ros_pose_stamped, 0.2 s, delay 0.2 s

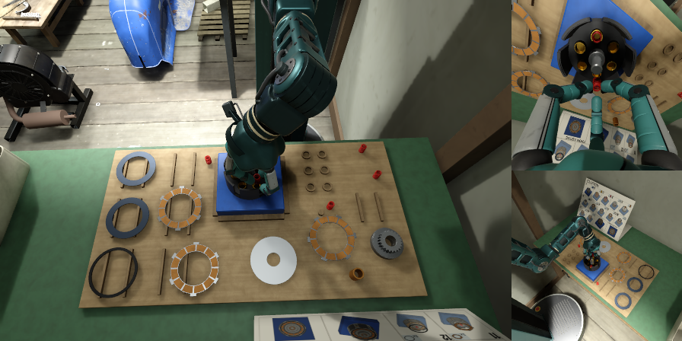R 475 30 942, 7 6 -100, -27 96 4, 19, tips 0 -16 151, 14 8 151, -19 11 152. Base. Camera 715 92 1450, -45 -12 -89, -24 97 -1
pose: {position: {x: 0.4753, y: 0.0305, z: 0.9424}, orientation: {x: -0.137, y: 0.990, z: 0.024, w: 0.036}}
gripper: {position: 0.0189}
thumb: {thumb_x: 0.0000, thumb_y: -0.0155, thumb_z: 0.1509}
index: {index_x: 0.0139, index_y: 0.0080, index_z: 0.1507}
middle: {middle_x: -0.0188, middle_y: 0.0108, middle_z: 0.1522}
base: {forward: 0.0000, left: 0.0000, turn_left: 0.000}

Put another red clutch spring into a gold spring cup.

pose: {position: {x: 0.4744, y: 0.0303, z: 0.9206}, orientation: {x: -0.137, y: 0.990, z: 0.025, w: 0.036}}
gripper: {position: 0.0161}
thumb: {thumb_x: 0.0000, thumb_y: -0.0136, thumb_z: 0.1500}
index: {index_x: 0.0116, index_y: 0.0069, index_z: 0.1496}
middle: {middle_x: -0.0191, middle_y: 0.0110, middle_z: 0.1524}
base: {forward: -0.0002, left: 0.0000, turn_left: 0.000}
